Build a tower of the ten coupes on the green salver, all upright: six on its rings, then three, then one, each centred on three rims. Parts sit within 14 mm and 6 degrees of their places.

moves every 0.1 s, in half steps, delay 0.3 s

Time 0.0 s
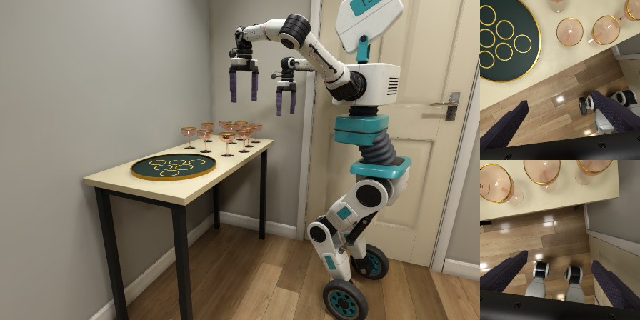C516 R561539611500600500566500575128e626474648 L501517540500600500566500575128e541459477

hold
R498484499502500504500
R496460500505500508500
R493432500508498510500
R489410498510498514500
R488400497513498517500
R489398498514498519500
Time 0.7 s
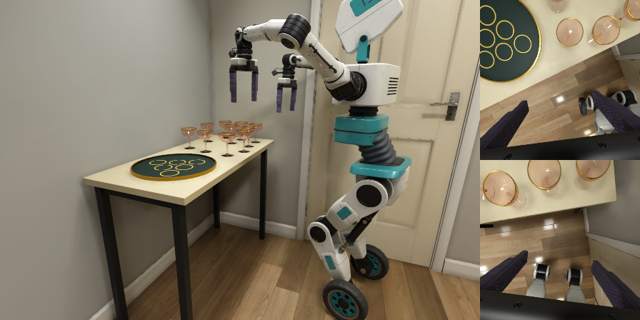C516 R560531611495600503566501575128e628470647 L501517540500600500566500575128e541459477

R489398498513498517500
R488396497513498517500e518448469
R487396499513498517500e518448464
R489396498513498517500
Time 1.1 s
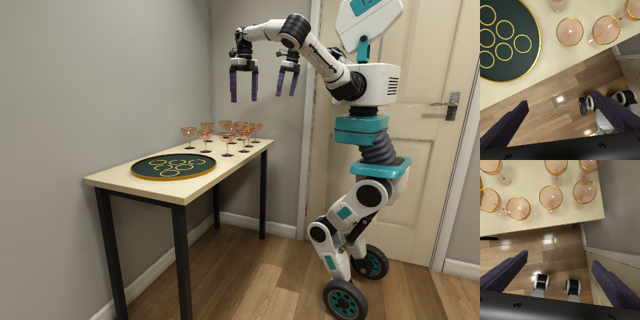C516 R557508611482597513565502576128e631459642 L501517540500600500566500575128e541459477

R489398498513498517500
R487398499513498517500
R487396499513498517500
R489396498513498517500
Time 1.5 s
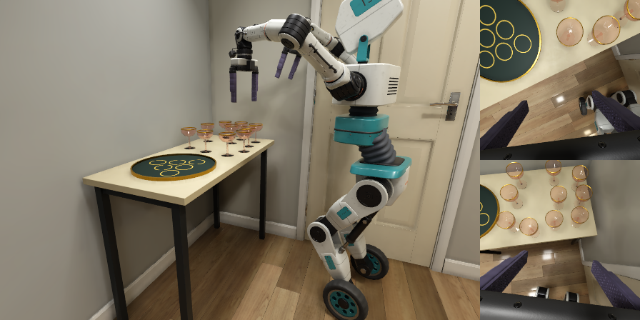C516 R555488610470593521563503577128e634450636 L501517540500600500566500575128e541459477

R489402498514498516500
R489410498512498515500
R491426499510500514500
R494448498507500512500
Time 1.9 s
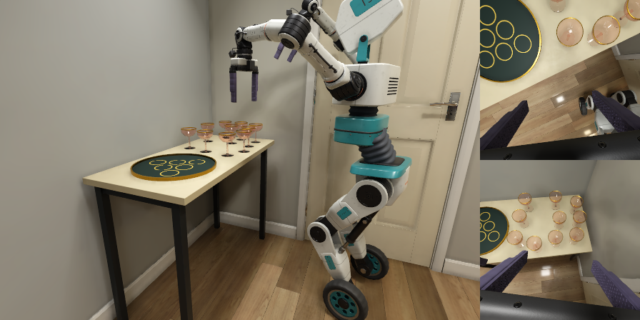C516 R552462610457585529561503579128e637441624 L502517540500600500566500575128e541459477

R496472500
hold
hold
hold
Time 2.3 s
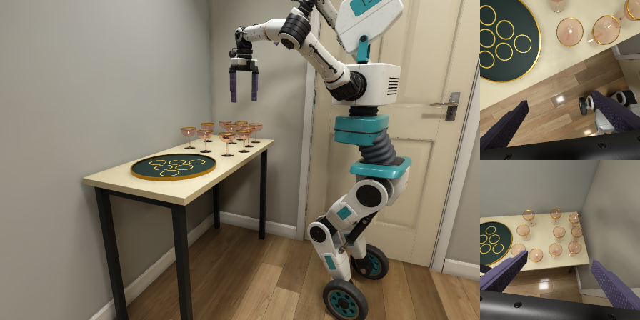C516 R551450609451580534561504579128e638438618 L501517540500600500566500575128e541459477

hold
B500500504
B500500513
B500500526
R499500497 L499500497 B500500539
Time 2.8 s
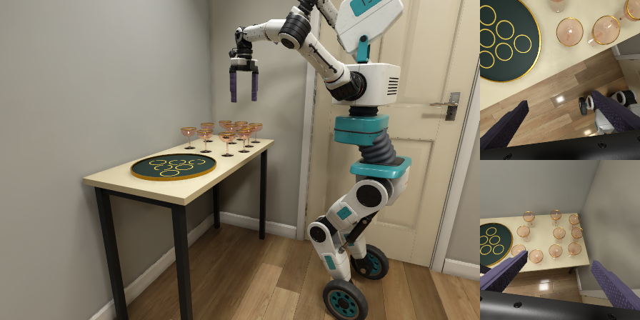C516 R551450609451580534561504579128e638438618 L501517540500600500566500575128e541459477

B500500551
L499500497 B500500560
L501500498 B500500567
R499500497 L501500498 B500500571
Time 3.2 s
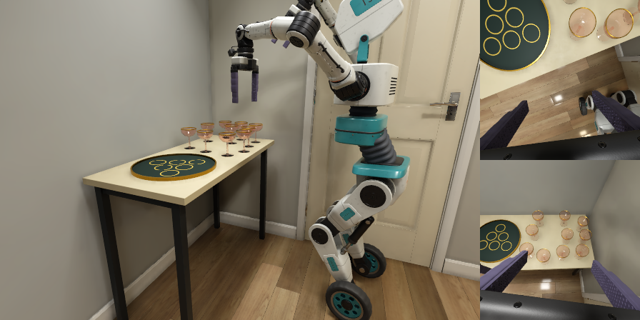C516 R544450598447580528551504586128e630438616 L503517523500600500557500582128e549459465

B500500573
B500500573
B500500571
R500498500500498500500 B500500566
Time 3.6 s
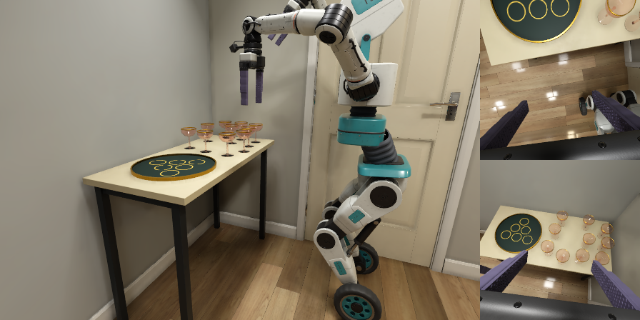C516 R536450577443580517534504594128e618438612 L509517496500600500541500591128e563459450

B500500558
R501500503 B500500548
B500500537
L499500502 B500500525
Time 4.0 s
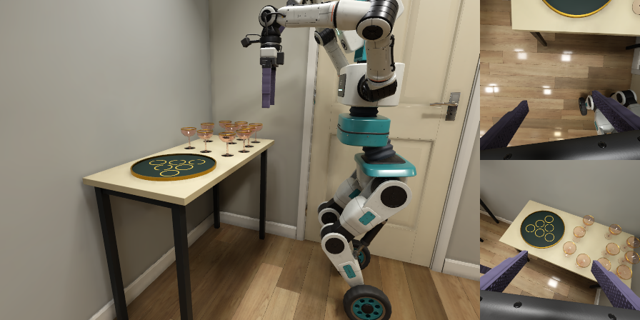C516 R531450552441580505513504599128e604438604 L522517468500600500521500598128e586459433

B500500512
R498500503500502500500 L498500503 B503500498
B509500484
B518500471
